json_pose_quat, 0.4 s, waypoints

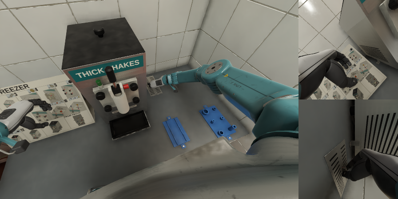R 653 -240 736, 71 0 -70, 1 100 0, 0, tips 16 38 125, 17 56 125, 6 44 73. L 448 276 967, 30 -5 -95, -94 17 -31, 42, tips 15 -18 124, 23 -76 125, 6 -75 125. Base. Camera 138 -25 1345, 53 -20 -82, -35 -94 0
{"right": {"position": [0.653, -0.240, 0.736], "rotation": [0.385, 0.003, 0.923, 0.000], "gripper": 0.000, "thumb": [0.016, 0.038, 0.125], "index": [0.017, 0.056, 0.125], "middle": [0.006, 0.044, 0.073]}, "left": {"position": [0.448, 0.276, 0.967], "rotation": [0.100, -0.635, 0.757, -0.119], "gripper": 0.042, "thumb": [0.015, -0.018, 0.124], "index": [0.023, -0.076, 0.125], "middle": [0.006, -0.075, 0.125]}, "base": [0.000, 0.000, 0.000]}

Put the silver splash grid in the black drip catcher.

{"right": {"position": [0.653, -0.239, 0.746], "thumb": [0.017, 0.057, 0.117], "index": [0.020, 0.037, 0.117], "middle": [0.006, 0.044, 0.069]}, "left": {"gripper": 0.043}}
